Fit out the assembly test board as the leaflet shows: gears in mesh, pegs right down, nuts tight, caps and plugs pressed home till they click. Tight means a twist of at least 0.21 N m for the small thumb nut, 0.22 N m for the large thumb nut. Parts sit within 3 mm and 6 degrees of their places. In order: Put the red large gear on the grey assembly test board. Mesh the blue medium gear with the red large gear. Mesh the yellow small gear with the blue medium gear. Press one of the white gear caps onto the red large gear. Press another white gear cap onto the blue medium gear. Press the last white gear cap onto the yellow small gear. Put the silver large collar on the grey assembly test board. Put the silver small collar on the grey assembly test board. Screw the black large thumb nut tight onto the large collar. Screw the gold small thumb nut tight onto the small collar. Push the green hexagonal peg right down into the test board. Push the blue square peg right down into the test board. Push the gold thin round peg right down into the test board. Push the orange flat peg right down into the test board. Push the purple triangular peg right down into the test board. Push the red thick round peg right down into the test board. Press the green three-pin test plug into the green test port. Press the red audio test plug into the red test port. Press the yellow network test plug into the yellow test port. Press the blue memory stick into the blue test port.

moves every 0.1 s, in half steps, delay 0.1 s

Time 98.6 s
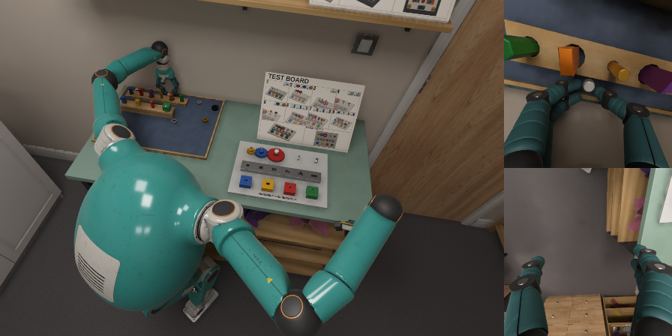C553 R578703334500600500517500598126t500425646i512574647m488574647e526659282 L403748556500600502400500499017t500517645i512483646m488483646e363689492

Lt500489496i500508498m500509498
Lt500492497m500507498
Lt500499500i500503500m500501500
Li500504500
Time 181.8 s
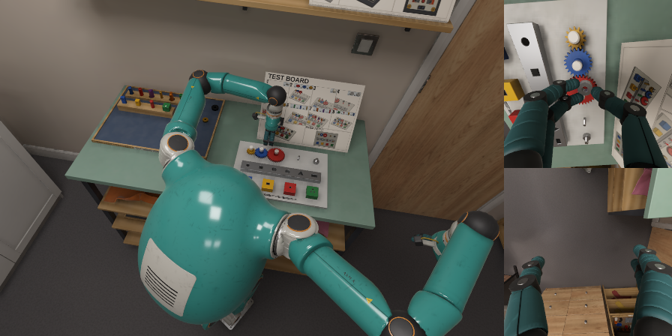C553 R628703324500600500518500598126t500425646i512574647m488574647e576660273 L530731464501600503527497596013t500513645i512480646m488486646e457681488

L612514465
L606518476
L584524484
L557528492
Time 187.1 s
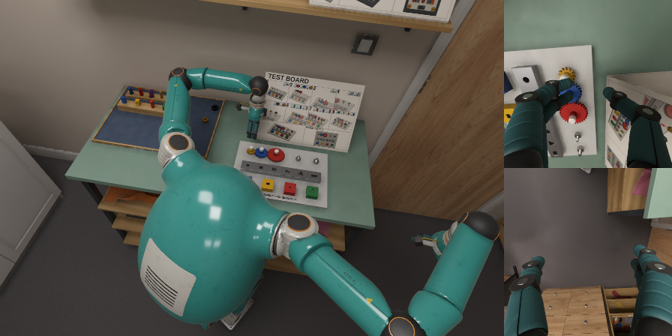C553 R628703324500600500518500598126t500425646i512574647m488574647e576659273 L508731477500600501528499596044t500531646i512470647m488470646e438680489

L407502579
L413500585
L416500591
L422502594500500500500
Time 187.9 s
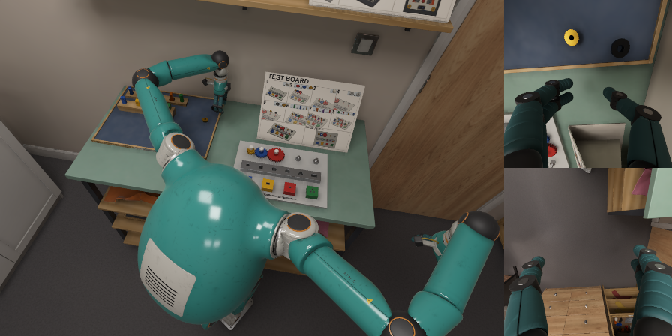C553 R628703324500600500518500598126t500425646i512574647m488574647e576659273 L471732517500600500528500596044t500531646i512470647m488470646e407676479

L460532581e512508507
L474540556503500499500
L487536532
L495526513
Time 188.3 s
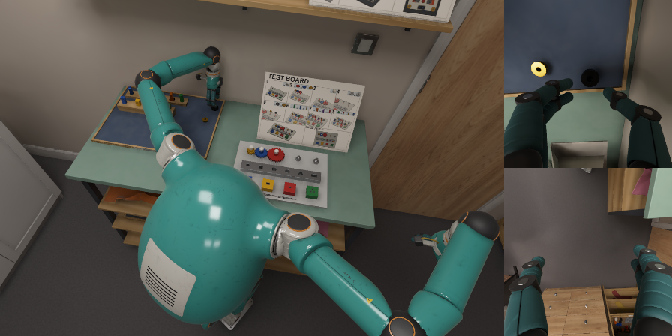C553 R628703324500600500518500598126t500425646i512574647m488574647e576659273 L463739532501600500528500596044t500531646i512470647m488470646e409679481

L500514504
L500506500
hold
L500502500
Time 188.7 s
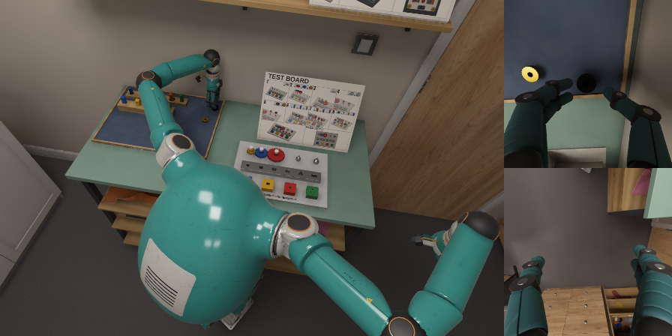C553 R628703324500600500518500598126t500425646i512574647m488574647e576659273 L463742533501600501528499596044t500531646i512470647m488470646e409680481

hold
hold
hold
L501510498
L501522498499500502500
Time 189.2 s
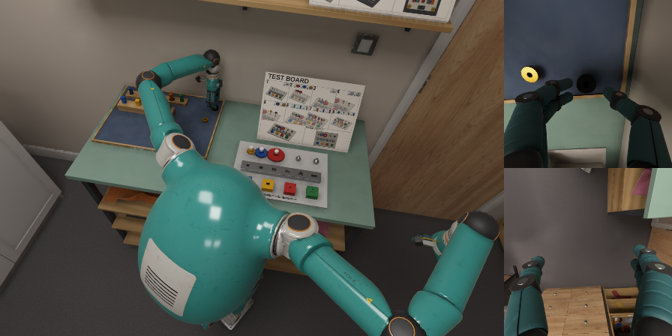C553 R628703324500600500518500598126t500425646i512574647m488574647e576659273 L463742533501600501528499596044t500531646i512470647m488470646e409680481

L500528500
L500526500
L500520500502500501500
L500512500
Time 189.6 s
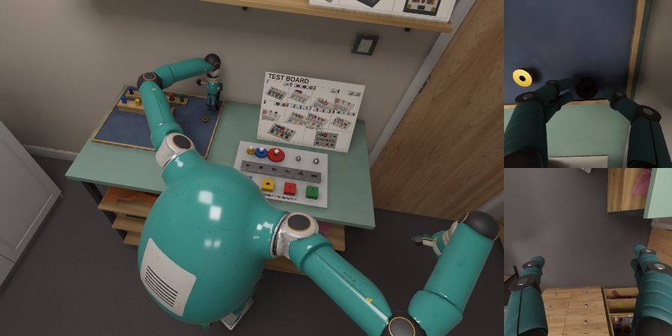C553 R628703324500600500518500598126t500425646i512574647m488574647e576659273 L463748533500600500528500596044t500531646i512470647m488470646e410682482

L500506500
hold
L501502498
hold
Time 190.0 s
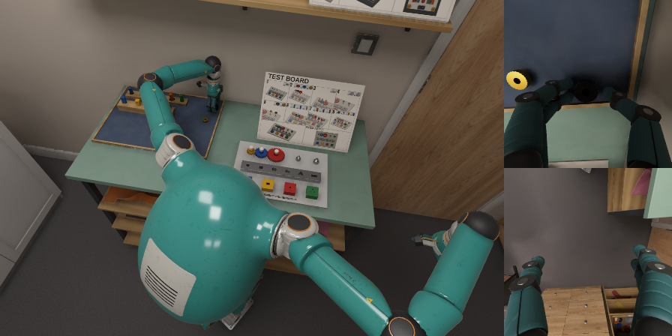C553 R628703324500600500518500598126t500425646i512574647m488574647e576659273 L463749533499600501528499596044t500531646i512470647m488470646e410683482

hold
Lt500495500i500504500m500504500
Li500505500
Lt500495500i500505500m500504500
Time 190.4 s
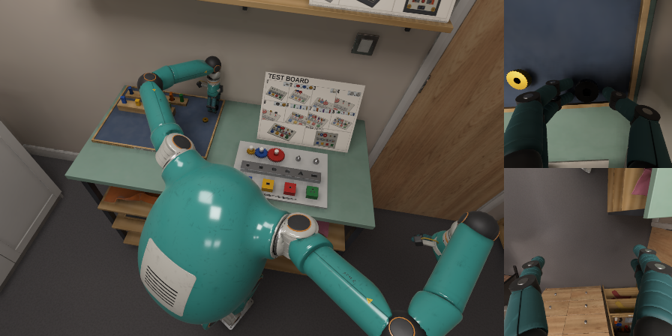C553 R628703324500600500518500598126t500425646i512574647m488574647e576659273 L463749533499600501528499596040t500529646i512472647m488472646e410683482

Lt500495500i500505500m500504500
Lt500495500i500505500m500504500
Lt500495500i500505500m500504500
Lt500499500i500501500m500504500
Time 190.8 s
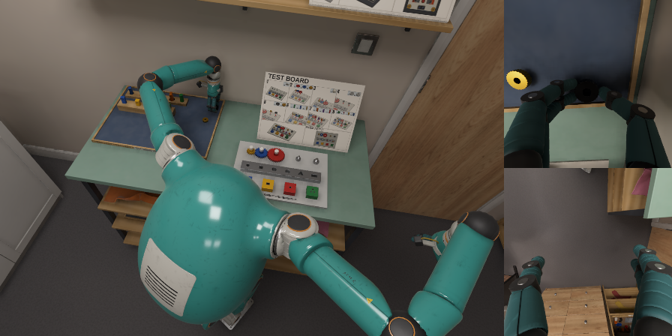C553 R628703324500600500518500598126t500425646i512574647m488574647e576659273 L463749533499600501528499596030t500524646i512477647m488476646e410683482

Lt500498499i500501499m500500501
Lt500490496i500508497m500506498
Lt500481493i500515496m500513496
Lt500476489i500519493m500518493
Lt500477491
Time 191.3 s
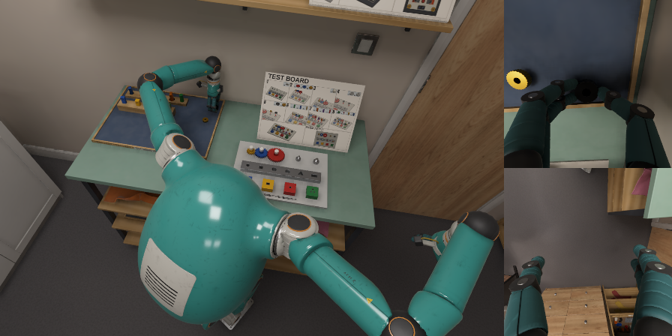C553 R628703324500600500518500598126t500425646i512574647m488574647e576659273 L463749533499600501528499596027t500522645i512478646m488477646e410683482

Li500519494
Lt500478491i500519493
Lm500517494
L500496500
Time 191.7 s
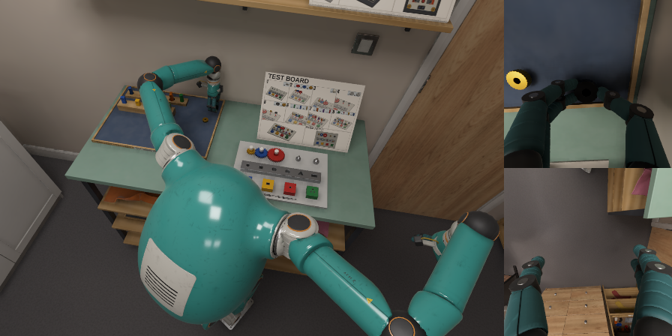C553 R628703324500600500518500598126t500425646i512574647m488574647e576659273 L463750533499600501528499596026t500521645i512478646m488478646e410683482

L500482500
L502466496
L509448480500494500500
L522434460500488500500
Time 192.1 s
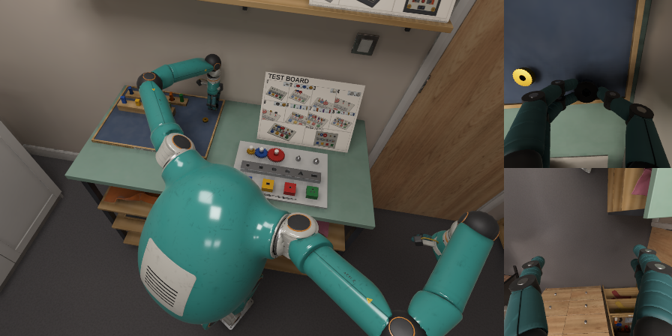C553 R628703324500600500518500598126t500425646i512574647m488574647e576659273 L463746533499600501528499596026t500521645i512478646m488478646e409681481

L540440431500480500500
L553456406500472500500
L560472398498468499500
L567484398498466499500
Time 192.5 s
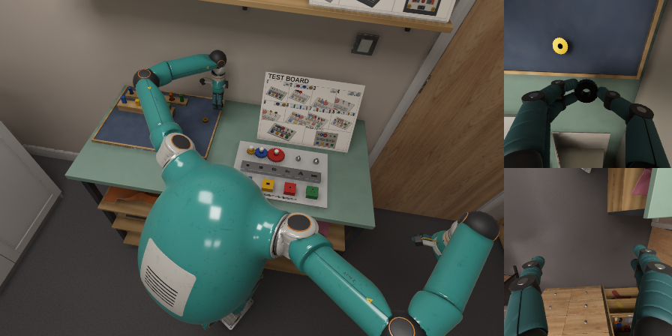C553 R628703324500600500518500598126t500425646i512574647m488574647e576659273 L472734518500600502513498599026t500521645i512478646m488478646e407677480

L573494399497466501500e534502516
L578498403497466501500e552502522
L583500406498464499500
L586500410500464500500
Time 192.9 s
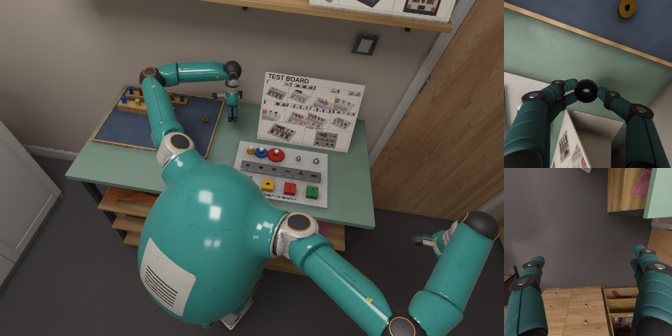C553 R628703324500600500518500598126t500425646i512574647m488574647e576659273 L488731496500600501487499599026t500521645i512478646m488478646e415677483

L592498416500466500500
L593500421498466499500
L597500426498466499500
L605500429498466499500e620504502
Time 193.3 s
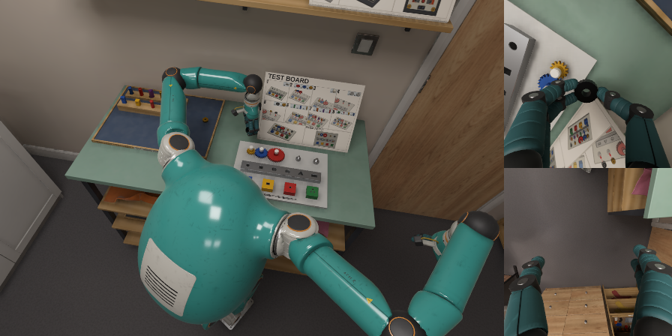C553 R628703324500600500518500598126t500425646i512574647m488574647e576659273 L508731477500600501462499592026t500521645i512478646m488478646e435680488

L609500439500466500500e621496491
L612498445501464498500e622498480
L614500450501464498500
L616500458499466497500
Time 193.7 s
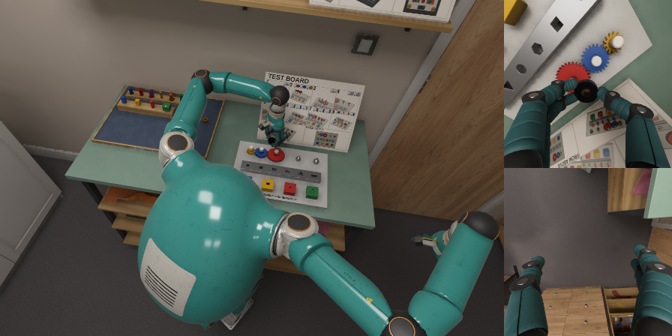C553 R628703324500600500518500598126t500425646i512574647m488574647e576659273 L532731463499600501439499579026t500521645i512478646m488478646e462680487

L619502465499466497500
L618506471501468498500
L617512477501472498500
L609516484501476498500
